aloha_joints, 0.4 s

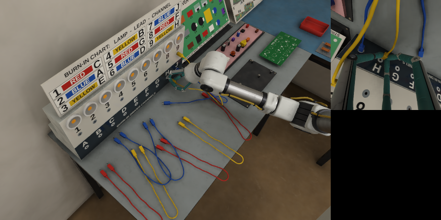R joints 17 36 -17 97 23 -66 -64, 684 -416 55, 62 -6 -78, 10 99 0, 7, tips 0 -13 198, 3 7 196, -6 7 197. Torso joints 452. Base. Camera 266 264 957, 32 -48 -82, -82 -57 1
[0.299, 0.629, -0.293, 1.692, 0.405, -1.159, -1.125, 0.04, 0.000, -0.013, 0.198, 0.003, 0.007, 0.196, -0.006, 0.007, 0.197, 0.452, 0.000, 0.000, 0.000]

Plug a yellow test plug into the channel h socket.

[0.279, 0.604, -0.288, 1.665, 0.334, -1.054, -1.112, 0.10, 0.000, 0.010, 0.189, -0.015, -0.009, 0.186, 0.016, -0.009, 0.185, 0.452, 0.000, 0.000, 0.000]
